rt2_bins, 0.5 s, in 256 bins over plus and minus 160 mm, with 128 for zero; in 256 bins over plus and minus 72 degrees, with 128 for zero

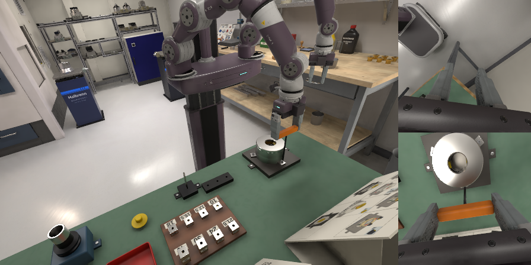R 477 7 1018, 1 1 -100, 1 100 1, 89. L 296 388 1060, -1 0 -100, 78 62 -1, 40. Base. Camera 874 -485 1420, -78 32 -54, 45 89 -12

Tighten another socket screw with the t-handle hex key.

0 99 180 141 129 128 138 40 128 128 128 128 128 128 146 128 128 128
